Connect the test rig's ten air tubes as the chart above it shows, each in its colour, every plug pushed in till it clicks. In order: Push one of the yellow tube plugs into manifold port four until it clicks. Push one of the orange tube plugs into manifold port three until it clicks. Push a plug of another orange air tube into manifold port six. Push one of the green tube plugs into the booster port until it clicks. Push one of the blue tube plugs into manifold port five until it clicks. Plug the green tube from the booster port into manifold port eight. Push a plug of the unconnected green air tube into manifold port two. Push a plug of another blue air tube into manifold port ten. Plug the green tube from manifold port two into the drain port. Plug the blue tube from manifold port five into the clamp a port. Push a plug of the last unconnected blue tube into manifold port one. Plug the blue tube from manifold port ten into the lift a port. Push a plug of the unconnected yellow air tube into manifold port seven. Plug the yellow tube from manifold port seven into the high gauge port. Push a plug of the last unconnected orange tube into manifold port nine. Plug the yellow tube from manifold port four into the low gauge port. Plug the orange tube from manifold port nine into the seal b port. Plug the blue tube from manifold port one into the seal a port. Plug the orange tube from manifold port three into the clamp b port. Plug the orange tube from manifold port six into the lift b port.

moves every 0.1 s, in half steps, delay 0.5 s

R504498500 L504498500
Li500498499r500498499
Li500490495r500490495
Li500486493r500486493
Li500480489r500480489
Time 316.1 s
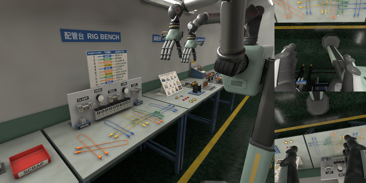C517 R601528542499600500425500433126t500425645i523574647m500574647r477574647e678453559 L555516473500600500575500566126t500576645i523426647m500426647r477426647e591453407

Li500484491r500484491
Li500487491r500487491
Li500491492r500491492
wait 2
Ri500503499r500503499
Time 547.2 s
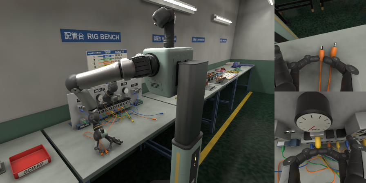C517 R426622548456579543569500572000t500488627i523577645m500500628r477578645e505529561 L450658445543574448416512447007t500516630i523396628m500491632r477400632e420547440

R530470480490512504500i500511492m500517501r500510492
R536470480475524507500t500495500m500507500r500506495
R539476488461538512500i500503497m500501500
R543482496454548514500t500501500i500501499m500498500r500501499e528500559
R545488501452552511500e530488555 Le500502504
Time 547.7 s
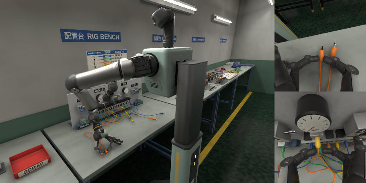C517 R427621548456579543571500571019t500480629i523594636m500516630r477595635e505528561 L450658445544573448416512447007t500516630i523395626m500491632r477400632e420547439

R550490505454552507500m500499500e533476552
R553492508455552505500e539490559
R555492514455554504500
R558496517454556501500
R560498522456556497500e556510564
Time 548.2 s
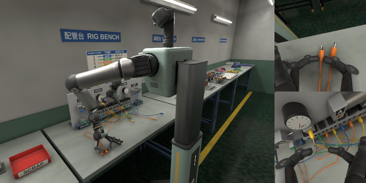C517 R437615544459586531587526541037t500472628i523602629m500527630r477602629e510527571 L450658445543574448416512447007t500516630i523395626m500491632r477400632e420547439

R564500524458556496500e560498559 L503498499
R565498526460556492500 L503480503504504500500
R569500528461556491500 L506456513510510497500
R573502532462558487500 L513436538523522496500
R578502536463558485500 L520428562535536495500
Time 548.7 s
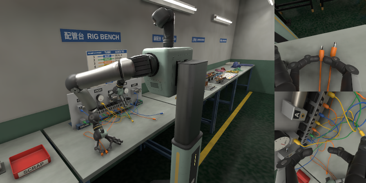C517 R451614547466593512591536480036t500472629i523603629m500526630r477602629e522526587 L450658445543574448416512447007t500516630i523395626m500491632r477400632e420547439

R580502537464558483500 L527430582539546494500
R579504538465558479500 L532440597540552497500e493460527
R582506542467558476500 L534450609540554497500e493466555
R583508544467556474500 L536458614538556498500
R585508547470556473500 L541464618534556501500
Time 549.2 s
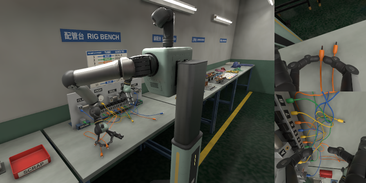C517 R469614554475596492567511426036t500472629i523603629m500526630r477602629e541530603 L452648451539579453411520460007t500516630i523395626m500491632r477400632e419541435

R591510547471556471500 L544470621533558505500
R592508550472554467500e587502509 L543476623530560506500
R598510552474554464500e580496504 L542482625529560507500e524480611
R595510553476554462500e570482502 L541488622528560511500
R597512554477554461500e565482498 L541492624524562514500
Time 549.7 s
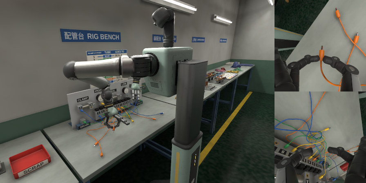C517 R492616565484595472517475405036t500472629i523603629m500526630r477602629e566536613 L460635479521593470405527517007t500516630i523395626m500491632r477400632e418531443

R598514557478550459500e551480497 L541496622522560515500
R602516558479550455500e534472501 L539500623520562519500
R599518559480548453500e516468502 L536506620519562523500
R599520559483546452500e503474503 L532510619516562524500
R590522554487542452500e487484501 L528514613513560527500
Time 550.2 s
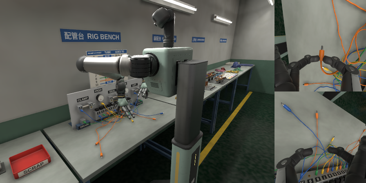C517 R517619578494589454458456421036t500472629i523603629m500526630r477602629e591536615 L471630513501599489430509571007t500516630i523395626m500491632r477400632e423526473

R579522545487538456500e477494504 L524516611512560529500
R558526532493524469500 L523522609509560532500
R536524519497510486500 L516526604505558535500
R517514507e485508500 L512528600505556536500e578542548
R504504500501500498500 L502530591504554538500e558568528
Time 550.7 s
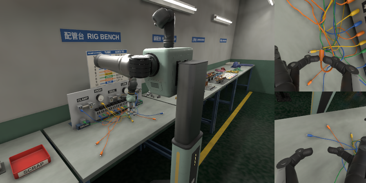C517 R545624594504578438413472459036t500472629i523603629m500526630r477602629e601529614 L480631547482598510481487597007t500516630i523395626m500491632r477400632e441525502

L494532579502550538500e543574515
L483532569500544537500e536570508
L475528557499532530500e522560500
L471524546500522522500e509552493
R501498496 L468516532500512511500e497536490
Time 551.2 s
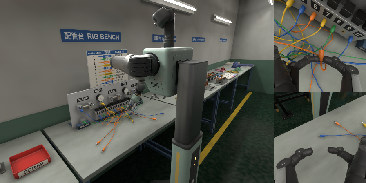C517 R556629601508573432404487475036t500472629i523603629m500526630r477602629e598530614 L485638577464588530539486591007t500516630i523395626m500491632r477400632e464529520

L472508521e490530487
L482502508502500501500
hold
hold
hold
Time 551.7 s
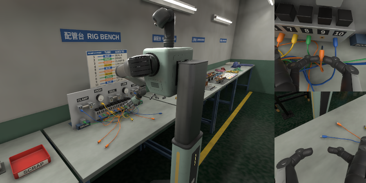C517 R556629601508574433404488475036t500472629i523603629m500526630r477602629e598530614 L480646595453578542568502573007t500516630i523395626m500491632r477400631e472546521

hold
hold
hold
hold
hold
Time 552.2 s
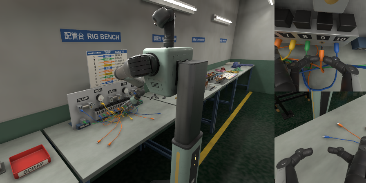C517 R556629601508574433404488475036t500472629i523603629m500526630r477602629e598530614 L477647597453577542568502573007t500516630i523395626m500491632r477400631e470549520

R499498493 L498498495
hold
hold
hold
L498498499503500503500
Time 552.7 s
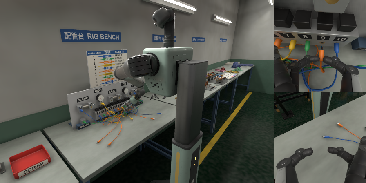C517 R556629601509573433404488475036t500472629i523603629m500526630r477602629e598530614 L477647597453577542568502573007t500516630i523395626m500491632r477400631e470549520

L496496500505498504500e504510500
L495498502e500516496
L492498503e500514496
L492498503e498512495
L491498505e498512495
L491498507e500512496
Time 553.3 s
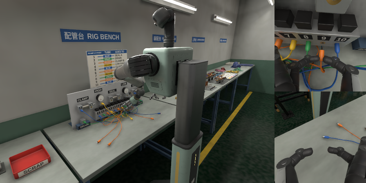C517 R556629600509574433404488475036t500472629i523603629m500526630r477602629e598530614 L477647597452577543568502573007t500516630i523395626m500491632r477400631e470549520

L488496508e499506497
L485496511e500502500
L482496512e502500501
hold
L490498503
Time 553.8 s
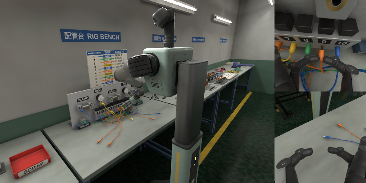C517 R556629600508574433404488475036t500472629i523603629m500526630r477602629e598530614 L475647598451576543567501574007t500516630i523395626m500491632r477399631e469553518

hold
hold
hold
L496498499t500496499i500503503m500514490r500499499
L497496497t500499499m500494498
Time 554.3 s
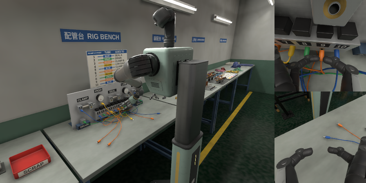C517 R556629601508573433404488475036t500472629i523603629m500526630r477602629e598530614 L474646600451576543567501574007t500516630i523395626m500491632r477398630e469553517

L500496496t500502499m500489498
L502498494t500503498i500501501m500488498r500499499
L505504487m500492500r500499498
L507508481m500499501
L506506485r500498497
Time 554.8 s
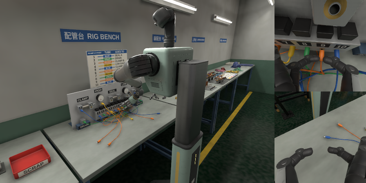C517 R556629600508574433404488475036t500472629i523603629m500526630r477602629e598530614 L474646600451576543567501574007t500516630i523395627m500491632r477398630e468553517

L504504491m500502501
Lr500496496
Lt500499501m500501500
Lm500501500
hold
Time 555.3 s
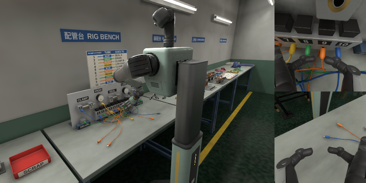C517 R556629601508573433404488475036t500472629i523603629m500526630r477602629e598530614 L474647598451576543567501574020t500519629i523397629m500481630r477399631e468554517

Lt500498500m500502500r500497498
Lt500495500m500505500
Lt500500499m500505500
Lt500501500m500505500
Lm500505500
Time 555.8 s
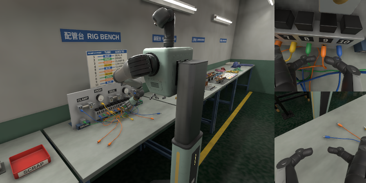C517 R556629601508573433404488475036t500472629i523603629m500526630r477602629e598530614 L475648597451576543568501574019t500519629i523397629m500483631r477400632e468554517

Lt500501500m500506500
hold
Lm500506499
Lm500506499
Lm500506499
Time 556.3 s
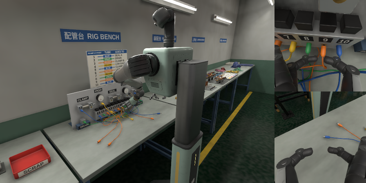C517 R556629600508573433404488475036t500472629i523603629m500526630r477602629e598530614 L475648597451576543568501574014t500518629i523397629m500487631r477398629e468554517

Lm500506499
Lm500506500
Lt500496499m500503498
Lt500490496i500503502m500510493r500504503
Lt500484492i500506505m500517486r500506505
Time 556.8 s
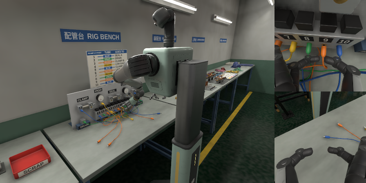C517 R556629600509573433404488475036t500472629i523603629m500526630r477602629e598530614 L475648597451576543567501574008t500519629i523397629m500493631r477398629e468554517

Lt500488494i500506505m500513490r500506505
L498498499t500491496i500506505m500511493r500506505
L497498501t500489495i500506505m500514491r500506505
L495500502t500488493i500507505m500516488r500507505
L490500504t500486492i500507505m500519486r500507504
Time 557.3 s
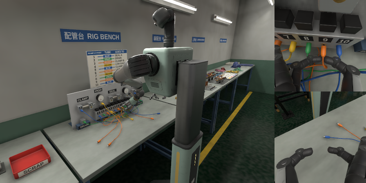C517 R556629600509573433404488475036t500472629i523603629m500526630r477602629e598530614 L475648597451576543568501574001t500517629i523399630m500498630r477399631e468554517

L486498507t500489494i500506504m500516489r500506504
L481496510t500491496m500512493r500505503
L478494513t500492496i500502501
L475494514t500491496i500501500r500501500
L474494516t500494497m500509495r500498499
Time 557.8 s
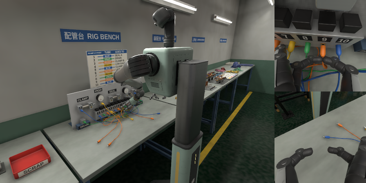C517 R556629600508574433404488475036t500472629i523603629m500526630r477602629e598530614 L475649598452576543568501573000t500514628i523408638m500499629r477408638e468555517

Lt500496499m500505498r500496497
L478494511t500497499i500499499r500494496
Li500497498m500505499r500494496
hold
L479492509i500497498m500505499r500496497
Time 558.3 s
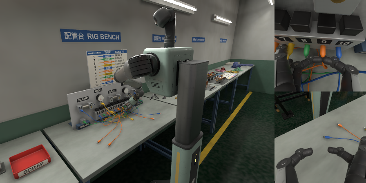C517 R556629600508574433404488475036t500472629i523603629m500526630r477602629e598530614 L474649599452576543568501573000t500514628i523409638m500499629r477414641e469554517

L487494506t500501501i500496498m500498501r500496497
L494494500t500508502i500494495m500485502r500493495
L497494497t500513502i500493494m500477502r500492494
L504492491t500514502m500477501
L515478478498494499500t500513502i500496497m500478501
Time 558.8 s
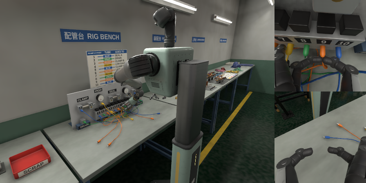C517 R556629600508574433404488475036t500472629i523603629m500526630r477602629e598530614 L474649599452576544568501573000t500514628i523406636m500499629r477407636e469554517

L526462463498488495500t500512501m500481501
L529454443495470485500t500507501m500489501
R498496495 L525456428494452478500t500501500m500500501e511492509
R486498488502498501500 L516466418493446475500t500497499m500505500e515438528
R474498479 L503474413491444479500e513402533
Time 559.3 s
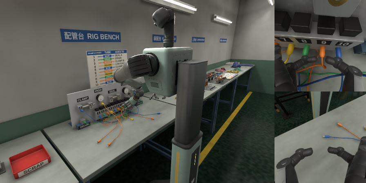C517 R556630601509573433404488475036t500472629i523603629m500526630r477602629e598530615 L474648599451576543567501574022t500523629i523399630m500483629r477398630e468554517

R452500463503496503500 L487480393489440485500e501406520
R427500445504494506500 L480484378486438486500e491424507
R405500430506494507500 L474488367487436488500m500501500e476438495
R392504420506494507500 L469492363488438493500e470444488
R388510418506494507500 L467496364487442495500
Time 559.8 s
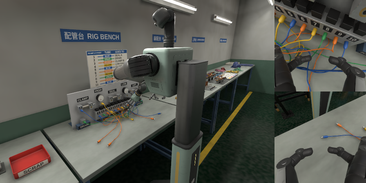C517 R554629599509574433404488474036t500472629i523603629m500526630r477602629e598530615 L480638581453585523537496593040t500530629i523397629m500472631r477398630e468549519

R388512418506494507500 L466498365486446498500
R390516419507494509500e408520489 L464504365485448500500e488434487
R392522420507492509500 L462506364486452503500e487430488
R398530422505494509500 L461502366487454506500e457480468
R396540421506494507500 L462512364487456506500
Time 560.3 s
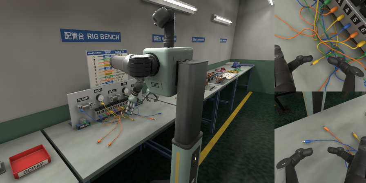C517 R531631583509577437407485468036t500472629i523603629m500526630r477602629e587532615 L475635548458590489483504598036t500528629i523397629m500474630r477398630e463529519

R399548429506494507500 L456514368486458507500
R413558437504494506500 L458518369486460507500
R439556454505496504500 L459520371487462510500
R466548471 L461526372487464512500
R486530488 L464532382487466512500
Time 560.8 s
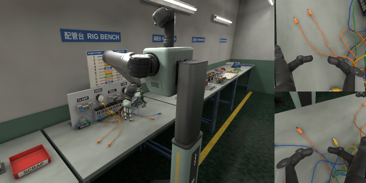C517 R501637563508581442410481461036t500472629i523603629m500526630r477602629e562539611 L465636513467587462441512580036t500528629i523397629m500474630r477398630e452520512

R497512497 L467540394487468512500e470544456
L476544421490478509500e480548464
L486540454e487542473
L493528480
L499512493
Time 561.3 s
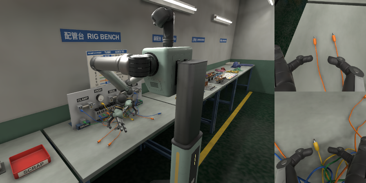C517 R483652550509583445412480456036t500472629i523603629m500526630r477603629e540549599 L454643477477578442416514552036t500528629i523397629m500474630r477398630e436527497

L503500499500500500500
hold
hold
hold
hold
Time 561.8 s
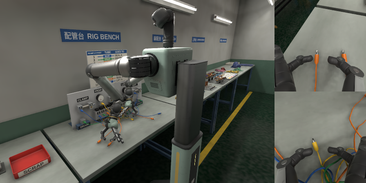C517 R482652550508583445412480457036t500472629i523603629m500526630r477603629e540551598 L448652463481574435409512540036t500528629i523397629m500474630r477398630e431538488

hold
R504500501 L504498501
hold
hold
R503498499
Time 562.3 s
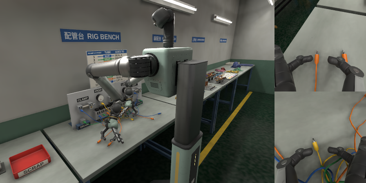C517 R482652550508583445412480457036t500472629i523603629m500526630r477603629e540551598 L449652463481574435409512540036t500528629i523397629m500474630r477398630e431538488

hold
Rt500502500m500498500
R505502498499506502500t500504500m500495500
R508508497499508502500t500504500
R509514495500508500500t500504500m500495500
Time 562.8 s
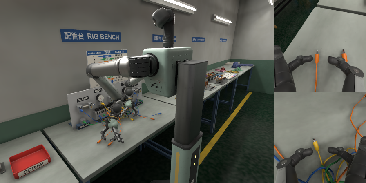C517 R483652551508583445412480457036t500472629i523603629m500526630r477603629e540551598 L449652463481574435409512540036t500528629i523397629m500474630r477398630e431538488

R505514498500506500500t500503500m500495500
R503516497t500503500m500495500
R503514499t500503500m500495500
R501512498t500503500m500495500
R501508498t500504500m500495500
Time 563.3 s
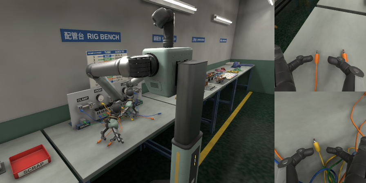C517 R483654550506583444411479460029t500475629i523603629m500522630r477603629e542552599 L449652463481574435409512540036t500528629i523397629m500474630r477398630e431538488

R503504499t500504500m500495500
Rt500504499m500495500
R503500499t500504499m500495500
Rt500504499m500495500
Rt500504500m500498500
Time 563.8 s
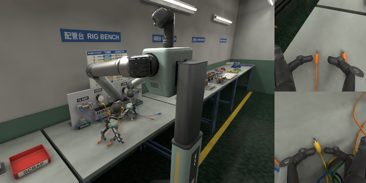C517 R484658550505583444410479462019t500479629i523603629m500515630r477603629e543555599 L449652463481574435409512540036t500528629i523397629m500474630r477398630e431538488

R503500499t500504498i500498501m500494496r500498502
Rt500504498i500496503m500492496r500495504
Rt500505497i500494505m500491495
Ri500496503m500490495
Rt500506497i500496503r500494505
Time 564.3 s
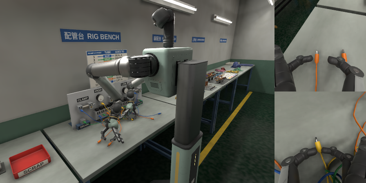C517 R484658550504583444410479462009t500483629i523603629m500510631r477603629e543555599 L449652463481574435409512540036t500528629i523397629m500474630r477398630e431538488

Rt500507496i500495504m500489494
Rm500488493r500494504
hold
Rt500508495i500496502m500486492r500496503
Rt500509495i500497502r500496503
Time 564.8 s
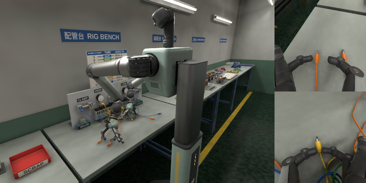C517 R484658550504583444410479462009t500484629i523597633m500510631r477599632e543555599 L449652463481574435409512540036t500528629i523397629m500474630r477398630e431538488

Ri500497502m500485491
hold
Rt500510494i500498502m500483490r500496502
hold
Rt500512493i500497502m500482489r500496502
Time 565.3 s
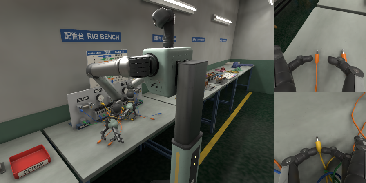C517 R484658550504583444410479462008t500484629i523592637m500510631r477594636e543555599 L449652463481574435409512540036t500528629i523397629m500474630r477398630e431538488

Ri500499500m500481488r500497502
hold
Rt500513492i500499500m500480487r500497502
Rt500514492i500497502m500479486r500496502
hold
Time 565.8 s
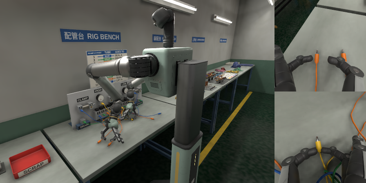C517 R484658550504583444410479462008t500484630i523590639m500509631r477590639e542555599 L449652463481574435409512540036t500528629i523397629m500474630r477398630e431538488

Rt500515490i500496502m500478484r500496502
Rm500477484r500497502
Rt500516490i500497501m500476483
Ri500510494r500509495
Ri500516490r500516489
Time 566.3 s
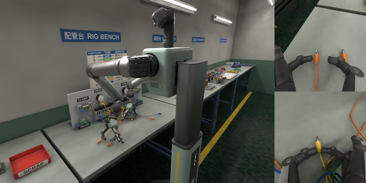C517 R484658550504583444410479462008t500484630i523587641m500509631r477586640e542555598 L449652463481574435409512540036t500528629i523397629m500474630r477398630e431538488

Ri500516490
Ri500513490r500512490
Rt500516489
hold
Ri500502498
hold
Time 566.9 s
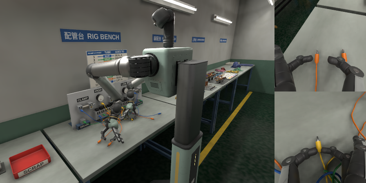C517 R484658550505583444410479462008t500484630i523594636m500509631r477594636e542555599 L449652463481574435409512540036t500528629i523397629m500474630r477398630e431538488

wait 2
R502478501502496505500e497480507
R503452503504490510500
R503428508508474523500
R506420511513458533500 L503500499
R506418517517450537500
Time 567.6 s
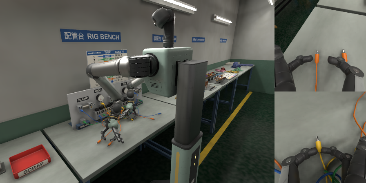C517 R484658550505583444410479462008t500484630i523602629m500509631r477603628e542555598 L449652463481574435409512540036t500528629i523397629m500474630r477398630e431538488

R507422520521446539500
R509432521522444537500
R509440521523442535500e514432512
R509446521522442531500
R510450523526442528500
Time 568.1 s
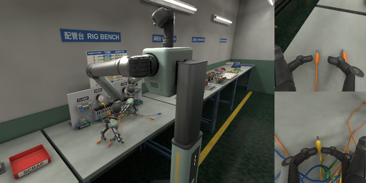C517 R484645552501587450423469444008t500484630i523602630m500509631r477603628e546544604 L449652463481574435409512540036t500528629i523397629m500474630r477398630e431538488

R510456523526440526500
R513462522527440524500
R512464524528440522500e510450497
R512470524529440518500
R510474523532440517500
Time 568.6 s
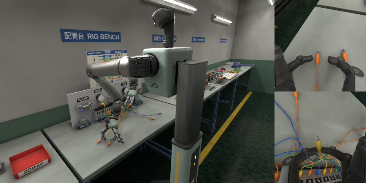C517 R486628558492594468475467409007t500484630i523602630m500509631r477603628e552525609 L449652463481574435409512540036t500528629i523397629m500474630r477398630e431539488

R510478523533440515500
R509480525534438512500
R509484525533440509500e497468490
R507488525535440505500e490468487
R507492526537440504500e489476489
